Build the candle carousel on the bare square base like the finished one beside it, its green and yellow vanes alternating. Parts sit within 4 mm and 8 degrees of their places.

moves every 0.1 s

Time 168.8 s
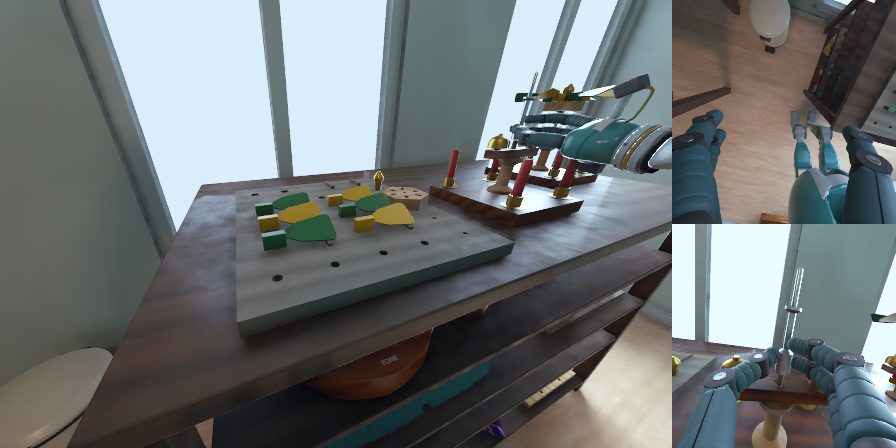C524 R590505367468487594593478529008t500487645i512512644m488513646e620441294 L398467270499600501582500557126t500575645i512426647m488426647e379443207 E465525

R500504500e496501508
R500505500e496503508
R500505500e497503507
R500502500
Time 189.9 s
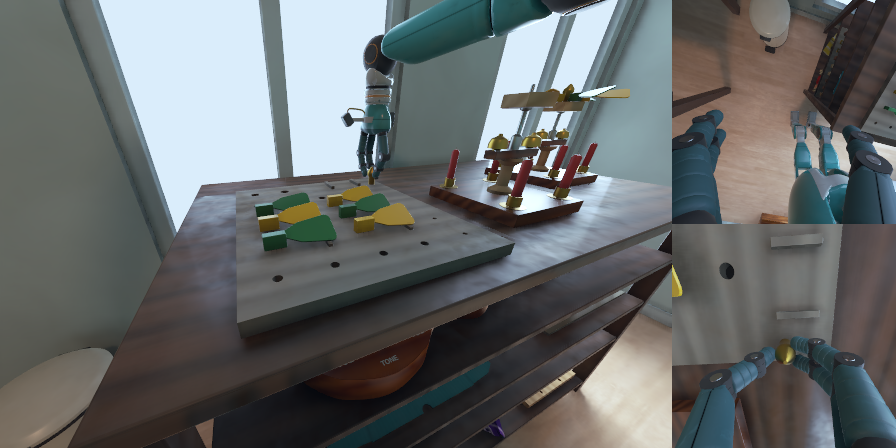C524 R524530394500600500462500593016t500483645i512515647m488517647e571461337 L397468270499600501582500557126t500575645i512426647m488426647e379443207 E465525

Rt500509497i500495498m500497498
Ri500494498m500495499
R500498500i500493498m500494499
R503488499
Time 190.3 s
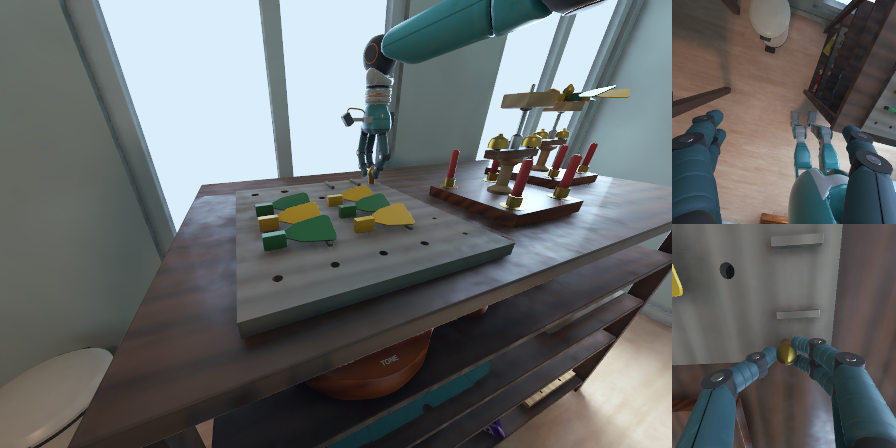C524 R524530394500600500462500593015t500484645i512516647m488517647e571461337 L397468270499600501582500557126t500575645i512426647m488426647e379443207 E465525

R508476497m500494498e510486496
R520466493i500492498e521480492
R530460489t500508497i500492497e530477487
R537459487t500509496i500491497m500493497
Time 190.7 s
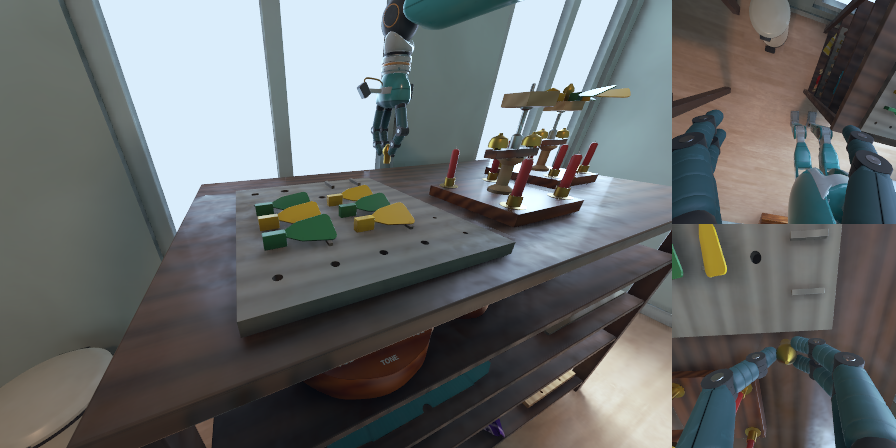C524 R534514390500600500462500593015t500484645i512515647m488517646e580453333 L398467270499600501582500557126t500575645i512426647m488426647e379443207 E465525

R539461486
R541465485
R541464486
R541464486
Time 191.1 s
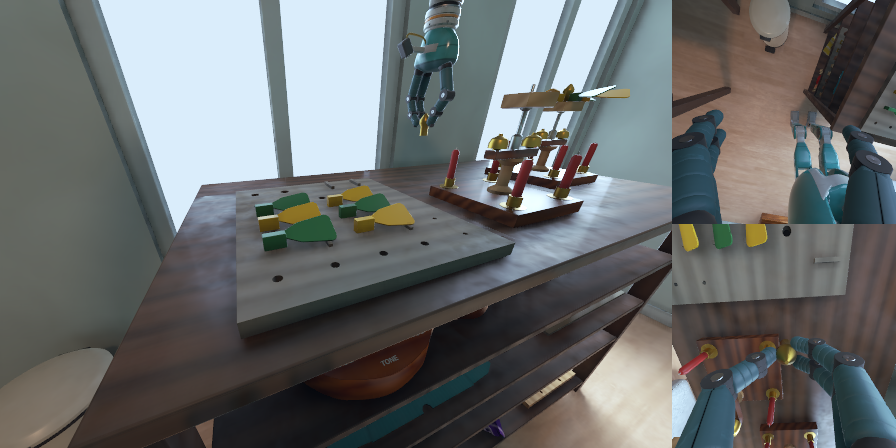C524 R552499384500600500462500593014t500484645i512515647m488516646e594446324 L397468270499600501582500557126t500575645i512426647m488426647e379443207 E465525

R541464485
R541464485
R541464486
R541465486
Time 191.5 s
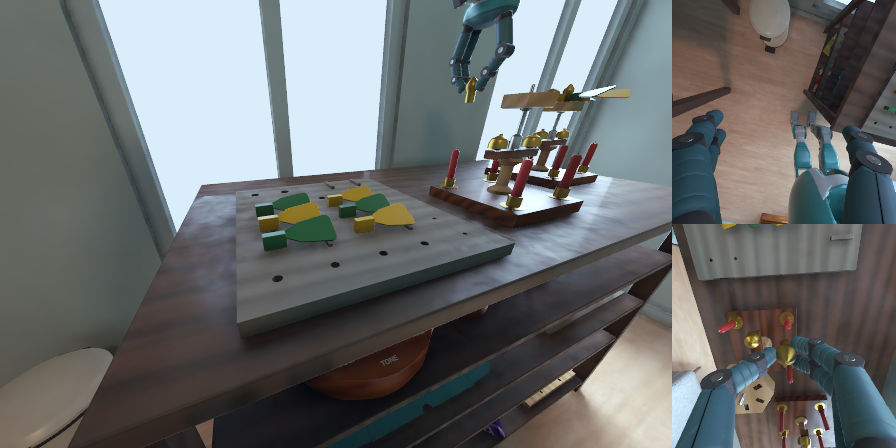C524 R570483378500600500462500593014t500484645i512515647m488516646e605442315 L397468270499600501582500557126t500575645i512426647m488426647e379443207 E465525

R541465486
R542467485500500499500
R541471485
R532487489
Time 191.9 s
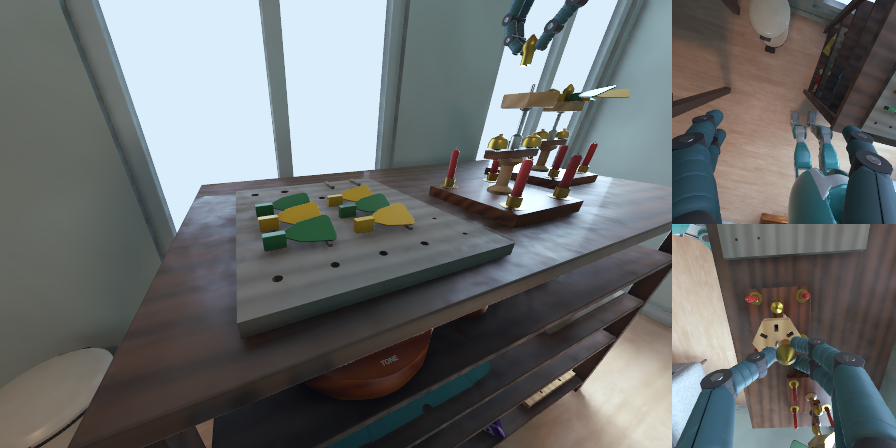C524 R587470371500600500462500593014t500484645i512515647m488516646e611440307 L398468270499600501582500557126t500575645i512426647m488426647e379443207 E465525

R520502494
R508507497
R502503499
hold
hold
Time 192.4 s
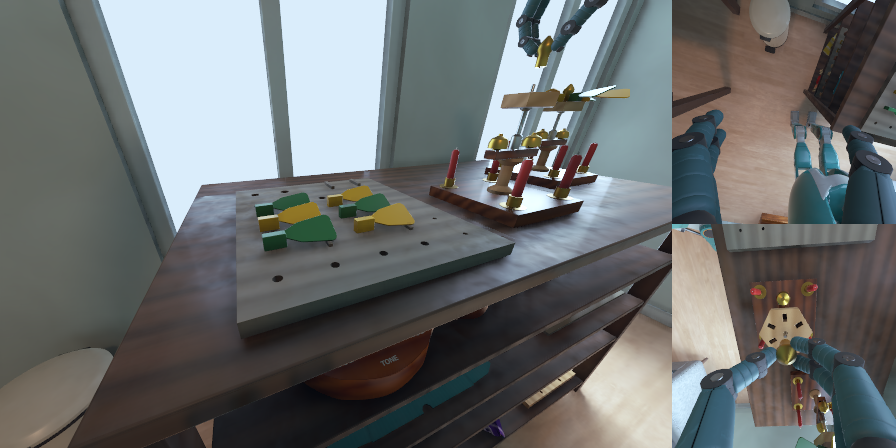C524 R591472370501600500462500593014t500484645i512515647m488516646e614440304 L398468270499600501582500557126t500575645i512426647m488426647e379443207 E465525

hold
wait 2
R500505500501500502500
R500510499501500503500
R500511499501500503500e505504494
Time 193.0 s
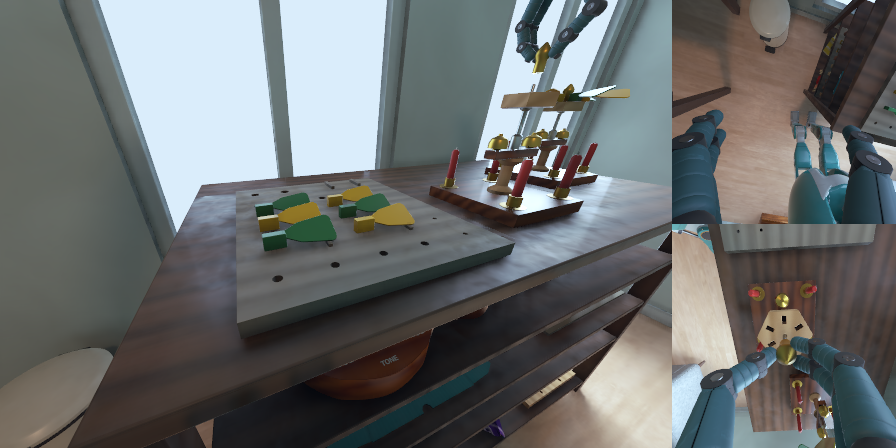C524 R591475370498600501462498593014t500484645i512515647m488516646e615440302 L398468270499600501582500557126t500575645i512426647m488426647e379443207 E465525

R500510500501500502500
R500508500
R500505499
R500504500
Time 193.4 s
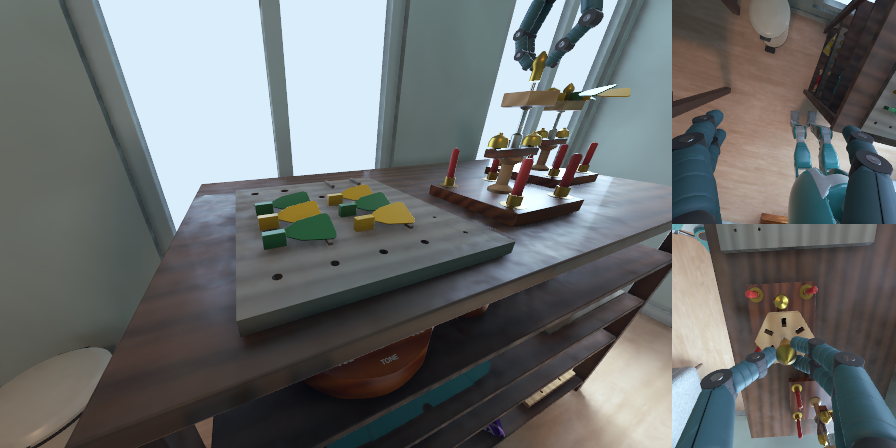C524 R591477370497600502462497593014t500484645i512515647m488516646e616441301 L397467270499600501582500557126t500575645i512426647m488426647e379443207 E465525

R500504500
R500505500
R500505500
R500503500
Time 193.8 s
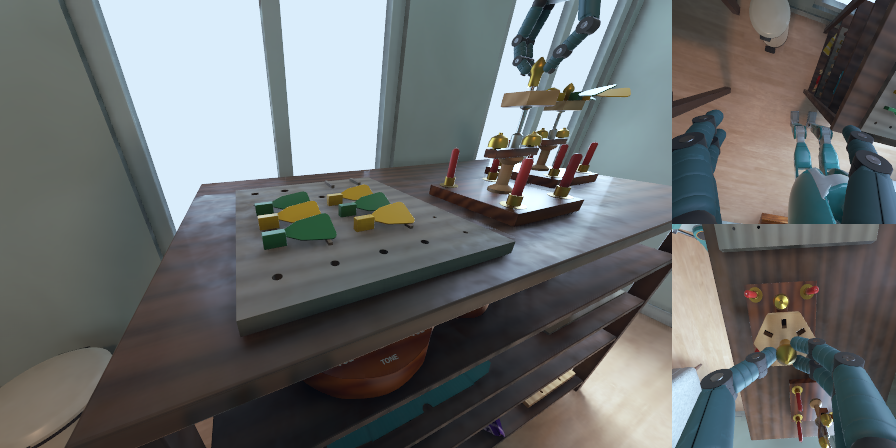C524 R591479370497600502462497593014t500484645i512515647m488516646e616441301 L397467270499600501582500557126t500575645i512426647m488426647e379443207 E465525

R500501500
hold
hold
R500503500t500504499i500496499m500496499
R500506500t500501500i500499500m500499500
